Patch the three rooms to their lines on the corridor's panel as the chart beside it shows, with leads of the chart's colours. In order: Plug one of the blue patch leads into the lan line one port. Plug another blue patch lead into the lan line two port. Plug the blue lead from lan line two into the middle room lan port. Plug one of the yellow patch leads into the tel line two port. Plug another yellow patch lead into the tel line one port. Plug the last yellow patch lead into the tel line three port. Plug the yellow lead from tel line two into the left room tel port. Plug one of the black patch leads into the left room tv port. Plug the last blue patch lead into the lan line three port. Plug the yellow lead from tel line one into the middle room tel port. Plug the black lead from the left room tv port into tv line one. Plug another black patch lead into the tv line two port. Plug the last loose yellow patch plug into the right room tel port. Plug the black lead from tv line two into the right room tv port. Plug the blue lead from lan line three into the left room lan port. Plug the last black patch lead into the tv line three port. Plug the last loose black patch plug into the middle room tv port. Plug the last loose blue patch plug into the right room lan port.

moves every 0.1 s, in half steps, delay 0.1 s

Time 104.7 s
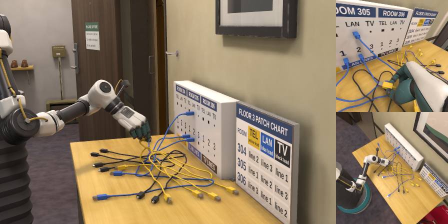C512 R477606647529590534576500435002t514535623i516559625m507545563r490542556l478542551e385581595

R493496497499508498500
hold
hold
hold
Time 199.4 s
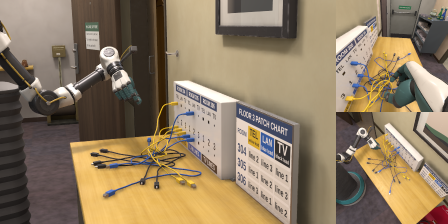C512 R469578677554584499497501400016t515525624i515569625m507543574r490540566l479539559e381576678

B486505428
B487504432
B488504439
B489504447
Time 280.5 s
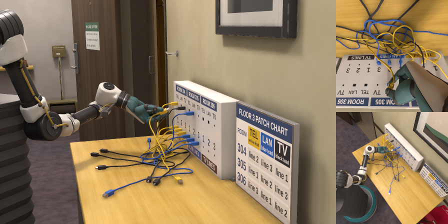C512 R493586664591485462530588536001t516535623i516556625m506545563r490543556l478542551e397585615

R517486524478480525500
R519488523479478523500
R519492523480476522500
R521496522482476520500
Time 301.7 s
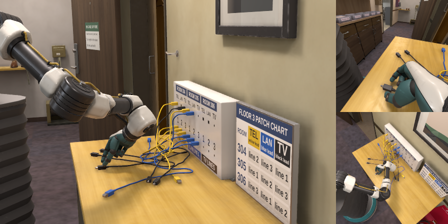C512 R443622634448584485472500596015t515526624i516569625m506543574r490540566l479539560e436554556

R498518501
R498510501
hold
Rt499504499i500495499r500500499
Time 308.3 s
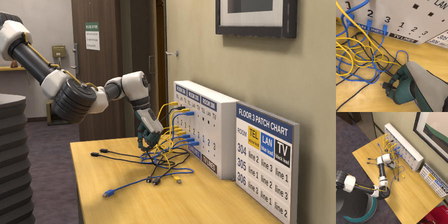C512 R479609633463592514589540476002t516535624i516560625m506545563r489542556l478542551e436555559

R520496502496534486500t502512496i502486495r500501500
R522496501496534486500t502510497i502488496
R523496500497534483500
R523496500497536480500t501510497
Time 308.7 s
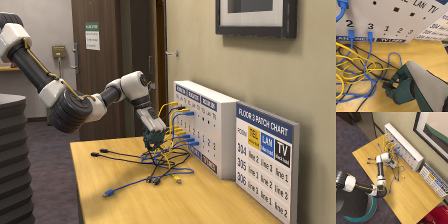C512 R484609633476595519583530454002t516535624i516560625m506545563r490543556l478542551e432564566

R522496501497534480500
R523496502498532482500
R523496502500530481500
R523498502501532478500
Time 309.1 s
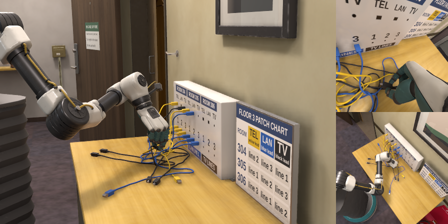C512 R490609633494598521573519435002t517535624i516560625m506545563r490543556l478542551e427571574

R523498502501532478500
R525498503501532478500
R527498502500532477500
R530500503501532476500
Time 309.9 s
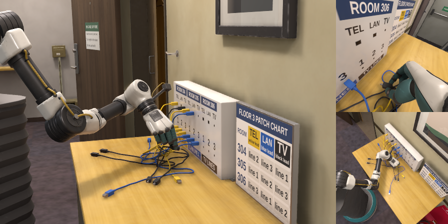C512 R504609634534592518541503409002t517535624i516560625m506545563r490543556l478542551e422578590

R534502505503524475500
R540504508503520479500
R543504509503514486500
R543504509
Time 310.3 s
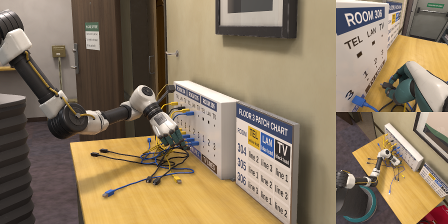C512 R513610635551585513525500403002t517535624i516560625m506545563r490543556l478542551e423577601

R536502508
R522500505
hold
hold
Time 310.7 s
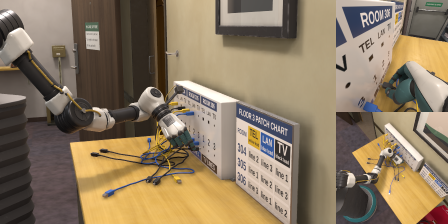C512 R519612637552584513525500403002t517535624i516560625m506545563r490543556l478542551e425575604

hold
hold
hold
R496494498
hold
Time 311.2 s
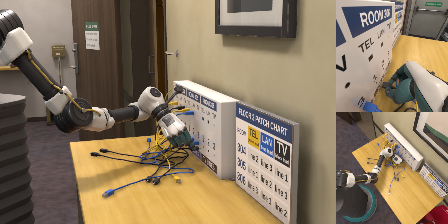C512 R519611637552584513525500403002t517535624i516560625m506545563r490543556l478542551e425575604

hold
hold
R503496505501498494500
R506496510503496489500
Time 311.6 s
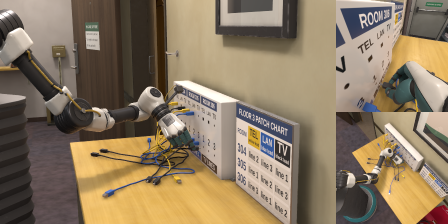C512 R519611636552584513525500403002t517535624i516560625m506545563r490543556l478542551e425575604

R507496507
R505496504
R506494501
R506496501
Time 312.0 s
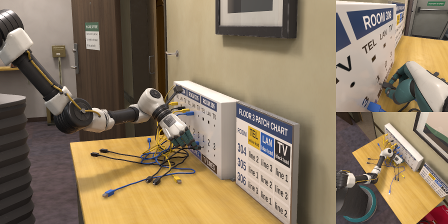C512 R521611638556582515526500404002t517535624i516560625m506545563r490543556l478542551e425575604

R506496501500502500500
R505496504500504500500
R506496506500506500500t501513496i503485495
R507498507499506498500t501516495i503482493
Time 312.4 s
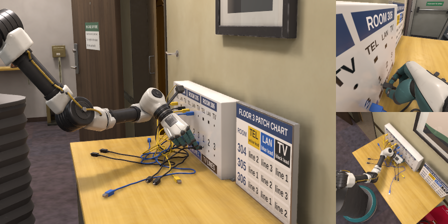C512 R522611638556582514524500403002t515535624i516560625m506545563r490543556l478542551e426574606

R507498507t502518494i503479492
R504498507502502499500t504521492i504477490
R505496504502502499500t505523490i505475488
Rt505524490i506473487
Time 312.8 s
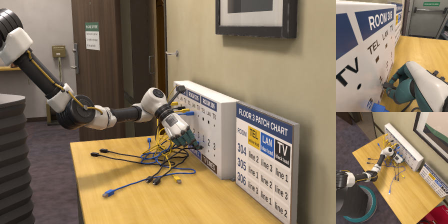C512 R522611639556582512522500402001t514536624i516560625m506545563r490543556l478542551e426573609

Ri505473488
Ri505474488
hold
R502498503t502512496i502486495
R501496502t500499500i500499500
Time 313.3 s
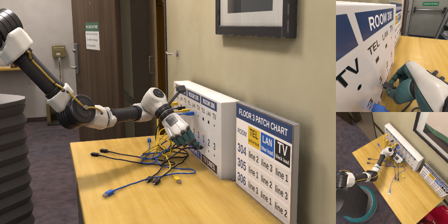C512 R522611639556582512521500402001t515536623i516560625m506545563r490543556l478542551e426573609

R500498500500500500500t500498500i500502500
R499500498498502501500t500498500i500502500
R493502497499504503500
R485502495500504504500
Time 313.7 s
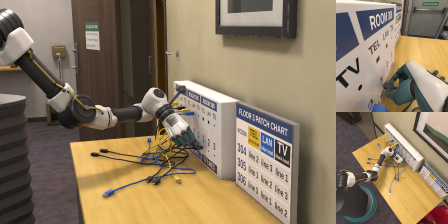C512 R523611639556582511520500402005t514533624i516562625m506545563r490543556l478542551e426573609

R480500494500504504500i500499500
R477500493499504503500
R482498494
hold
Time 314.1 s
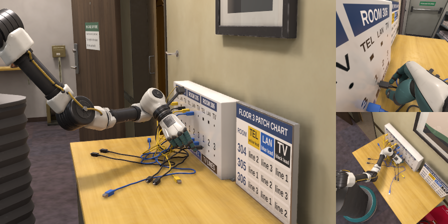C512 R519612637554583510518500402005t514533624i516562625m506545563r490543556l478542551e425574609

Rt501498500i500501500m500499505r500498503l501498502
Rm500499504r501497504l500499503
Rt500497500m500499508r500500505l501498506
Rt500503501i500496501m500500508r500499508l501499507
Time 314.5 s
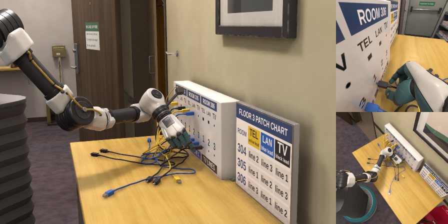C512 R519612637554583510517500402007t515531624i516563625m506543567r490541559l478540553e425574608

R497492499501500502500
R498490501i500494500
Rt500505500i501492499r500500501
Rt500505500i501493500
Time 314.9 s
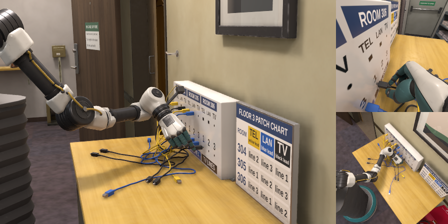C512 R519612637554584510517501402001t515534625i516558626m506543574r490540566l479539560e425574608

Rt500502499i500497499
R500496500t502514495i503486494m500500499r500500498l500500499
R504498502t504527488i506474486m500500497r500500497l500500497
R505498504t504531486i506470484r500500497
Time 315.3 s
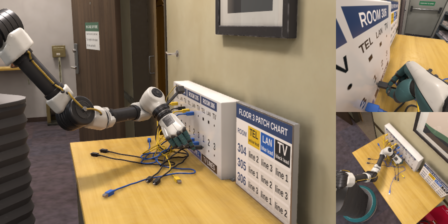C512 R519612637553584510517501402000t515537624i517554625m506544573r490540565l479539559e425574608

R508496509t505533484i507468482m500500497r500500497l501500497
R515496512t505534482i507466480m500500497r500500497
R520496513m500500497r500500497l501501498
R523494514499498498500t506532483m500500497r500500497l500500498
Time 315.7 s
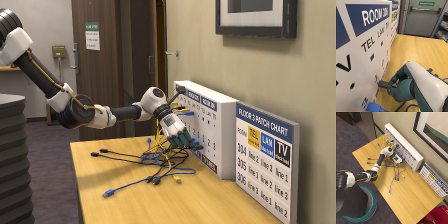C512 R519612638553584509517500401000t513540623i516555626m506544569r490540562l479539556e426573610

R521494515
R517494513i508464479m500500497r500501497l500500498
hold
Rm500500497l500501498
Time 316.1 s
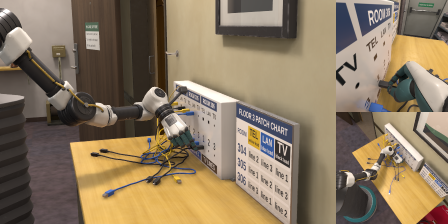C512 R520612638553585508516499401000t513541623i516556626m506544566r490540558l479540553e427572613

R517494513
Rm500501498r499501499
hold
R512494509t506528486i507467482r500501500l500501500
R505496504500498500500t504511495i503484493m500500502r500500503l500500502
R500496500500500500500t502492501i500505499m500499507r500499508l500499503
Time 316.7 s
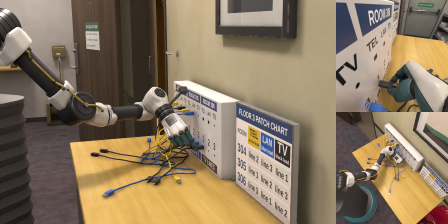C512 R520612638553585508516499401000t513541623i516556626m506545563r490542557l478541552e427572612

R498494501500500500500t502485501i499513499m500499509l501498506
R494490501t502484502i499514500
R486486500t501487501i499512500m500499504r500500502l500499504
R470480493t500496500i500504500m500500502l500500502
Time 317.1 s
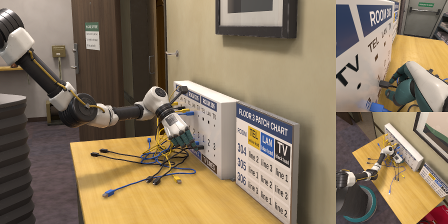C512 R520612638552585508516499401015t515526624i515568625m507544572r490540565l479539558e426573611

R455476488t500501500i500499500r500500501
R437476482
R424476479
R428476479
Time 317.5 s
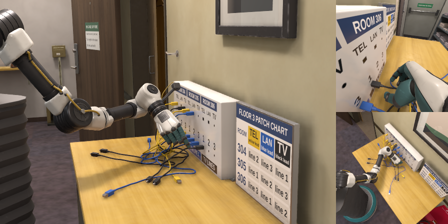C512 R512608636552585508516499401016t515525625i515569625m507544574r490540566l479539559e423576605

R447476479499496503500
R472476473498492508500
R487474463498486515500
R500472455495480519500
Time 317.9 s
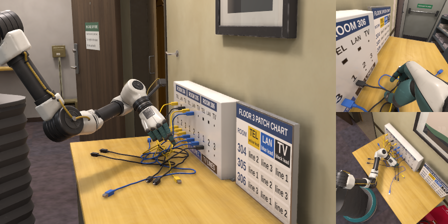C512 R501604631550586509519499402016t515525625i515569625m507544574r490540566l479539559e419580595

R512472450493476523500
R517474455491476524500
R520478460493476523500
R516482469494478520500
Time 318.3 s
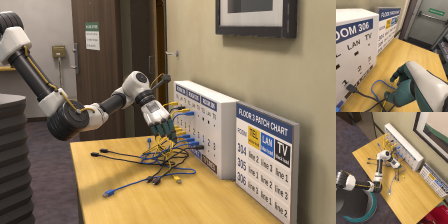C512 R503599621533594512536500407016t515525625i515569625m507544574r490540566l479539559e430569576

R512486481493482516500
R505490490495488510500
hold
hold
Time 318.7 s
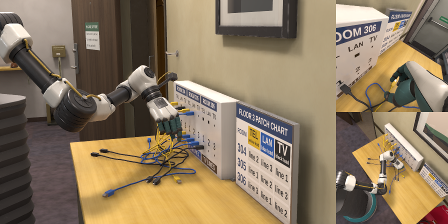C512 R505597617522597512546500411016t515525625i515569625m507544574r490540566l479539559e434564570

hold
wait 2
R499498503
hold
R499498503
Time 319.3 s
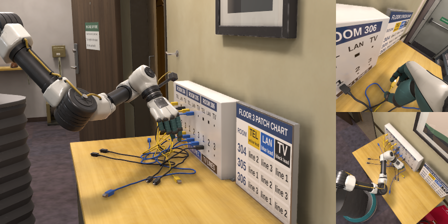C512 R505597617522597512546500411016t515525625i515569625m507544574r490540566l479539559e434564570

hold
hold
hold
B500500495
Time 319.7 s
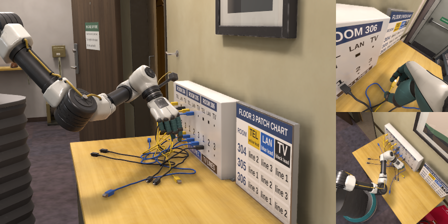C512 R505597617522597512546500411016t515525625i515569625m507544574r490540566l479539559e434564570

B500500482
B501500465
B501500450
B501500442
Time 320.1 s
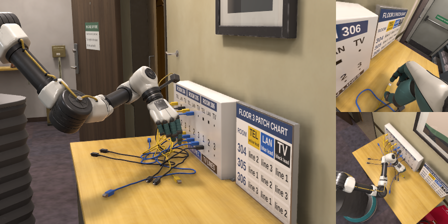C512 R505597605523597510540500408016t515525625i515569625m507544574r490540566l479539559e432564566

B501500442
B501500449
B501500461
B501500479
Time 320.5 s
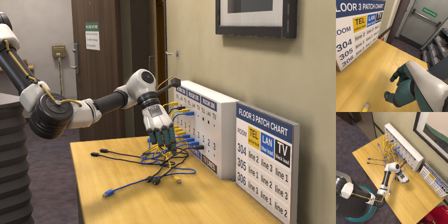C512 R501597577524597506524500403016t515525625i515569625m507544574r490540566l479539559e422564550

hold
hold
hold
hold
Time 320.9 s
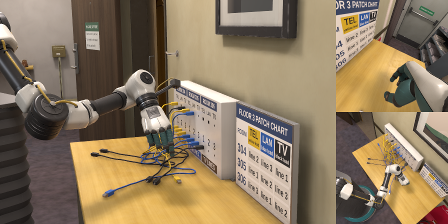C512 R501597574524597506522500402016t515525625i515569625m507544574r490540566l479539559e420564548

hold
R509496492500498500500
R518498484499496503500
R519500486496490509500
R516500492495484515500
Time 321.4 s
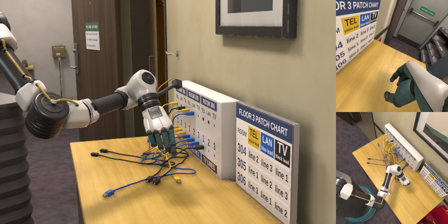C512 R503597573523597506523500403016t515525625i515569625m507544574r490540566l479539559e421562547

R512500500494480520500
R508500505492476521500
R504502510490474522500
R502504511490474522500
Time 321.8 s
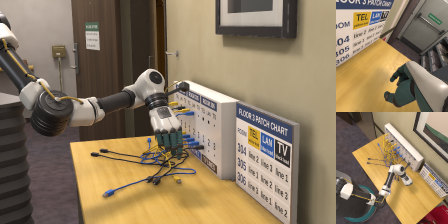C512 R505598572510599504536500407016t515525625i515569625m507544574r490540566l479539559e424562549

R500504514489474523500
R496504517488476522500
R494506518487476520500
R493506519484474519500
